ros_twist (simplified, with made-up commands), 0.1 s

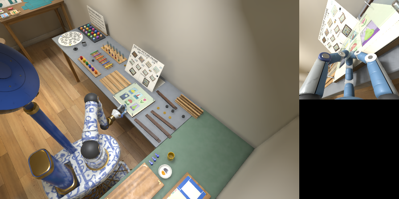R 455 343 864, 94 33 -4, -3 -4 -100, 0, tips 0 -9 144, 4 4 143, -6 4 143. Base. Camera 130 -519 2186, 33 49 -81, 82 -57 0

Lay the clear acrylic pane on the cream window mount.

twist: {linear: {x: 0.001, y: -0.002, z: -0.015}, angular: {x: -0.10, y: 0.55, z: 0.00}}
gripper: {position: 0.028}
thumb: {thumb_x: 0.000, thumb_y: 0.000, thumb_z: 0.000}
index: {index_x: 0.000, index_y: 0.000, index_z: 0.000}
middle: {middle_x: 0.000, middle_y: 0.000, middle_z: 0.000}
cmd_vel: {linear: {x: 0.000, y: 0.000}, angular: {z: 0.00}}
